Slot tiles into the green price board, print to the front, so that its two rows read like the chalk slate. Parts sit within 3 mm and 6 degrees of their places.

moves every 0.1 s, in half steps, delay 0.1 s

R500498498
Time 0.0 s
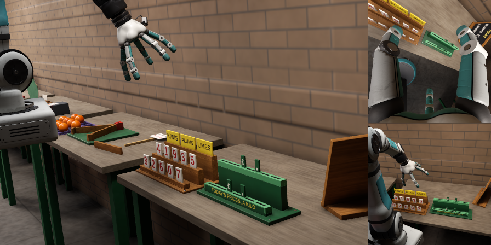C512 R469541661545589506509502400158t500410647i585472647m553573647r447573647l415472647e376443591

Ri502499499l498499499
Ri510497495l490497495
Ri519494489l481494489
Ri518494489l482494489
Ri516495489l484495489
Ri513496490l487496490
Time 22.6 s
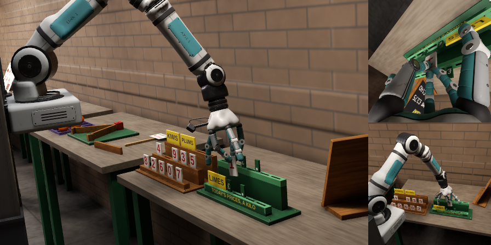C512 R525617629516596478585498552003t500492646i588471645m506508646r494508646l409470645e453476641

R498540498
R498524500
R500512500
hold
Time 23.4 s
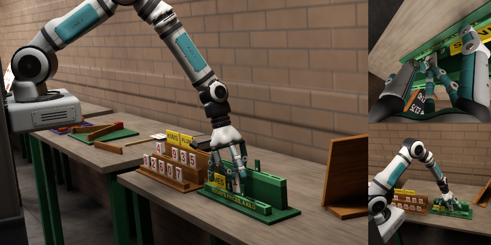C512 R526627628516596478585497552003t500492646i588471645m506508646r494508646l409470645e458483641

hold
R498498500
hold
hold
R498498500
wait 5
R498502498502500500500
R500504498504502499500
R500506498
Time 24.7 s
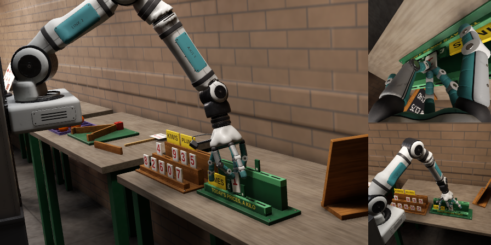C512 R526627628516596478585497552003t500492646i588471645m506508646r494508646l409470645e458483641

R500506498
R497506503
R495504505500500502500
R496506501505500503500
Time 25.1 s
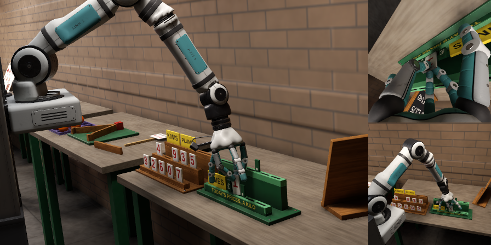C512 R526629628516596479586496551003t500492646i588471645m506508646r494508646l409470645e459484641

R501510494509500506500
R503514487516500509500m487483485r511483487
R505516487519500510500
R504512491514500507500
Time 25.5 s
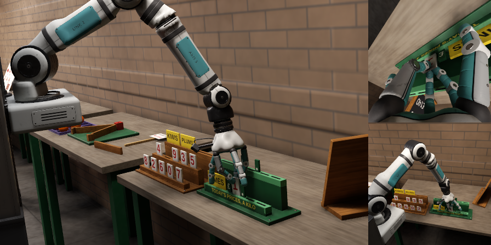C512 R526631628512598486586497551003t500492646i588471645m506508646r494508646l409470645e460486638

R502506498
hold
hold
Rt500516490m490487490r509487491
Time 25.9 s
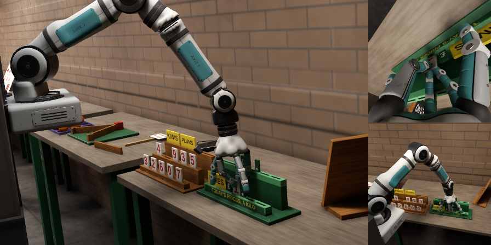C512 R527633627509599492586497551003t500492646i588471645m505508646r494508646l409470645e461489635

Rt500506497m497495497r503496497
Rt500499500m500501500r500501500
hold
R498500498t500499499m500500499r500500499
Rm500500499r499500499
Rt500497499i502499499m502502499r498502499l499500499
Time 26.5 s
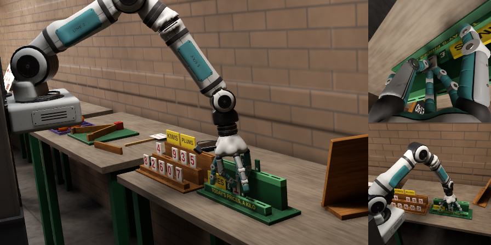C512 R527633627509599492586497551007t500490646i588471645m506509647r493510647l409470645e461489635

Rt500493500i509497495m504505500r497505500l492497495
Rt500491500i516495491l487496492
Rt500495501l487496492
R498496500i515495490l487496491
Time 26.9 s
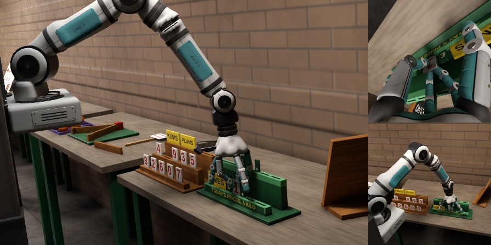C512 R527633627509599492586497551016t500484646i595469641m509513646r490513646l403468641e461489635

R498488500i510496492l490497492
R496476501i508497494l492498493
R492464510l496499496
R482456522l496499496
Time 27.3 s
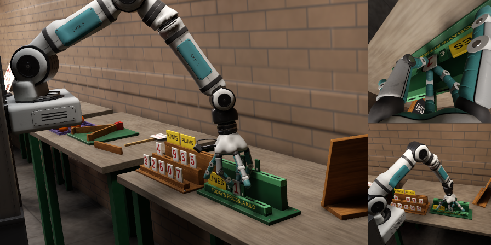C512 R527631627509599492586497551020t500482647i610464631m510514646r489514646l391464632e460487636

R466456544l498499498
R454460561i502500498
R447464577
R444470583l496499496
